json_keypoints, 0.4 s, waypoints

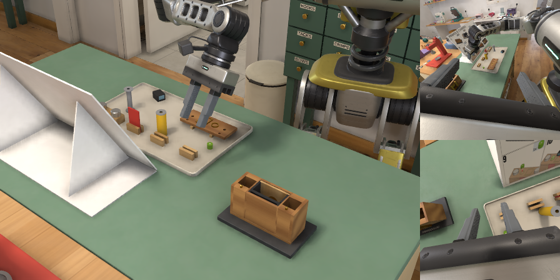R 476 -315 131, 46 -22 -86, -44 -90 -1, 41. L 268 106 363, 9 -96 -25, -92 1 -38, 110. Base. Camera 1365 30 734, -78 -27 -57, -33 94 0
{"right": {"points": [420.4, -288.2, 233.8, 489.5, -287.7, 131.1, 462.4, -342.4, 130.7]}, "left": {"points": [256.7, 221.3, 393.9, 207.9, 106.6, 338.4, 327.9, 105.0, 388.3]}, "base": [0.0, 0.0, 0.000]}

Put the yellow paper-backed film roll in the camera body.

{"right": {"points": [338.0, -399.6, 213.1, 406.5, -405.4, 110.1, 374.9, -457.7, 110.2]}, "left": {"points": [256.6, 221.3, 394.0, 207.9, 106.6, 338.4, 327.9, 105.1, 388.3]}, "base": [-0.2, 0.0, 0.000]}
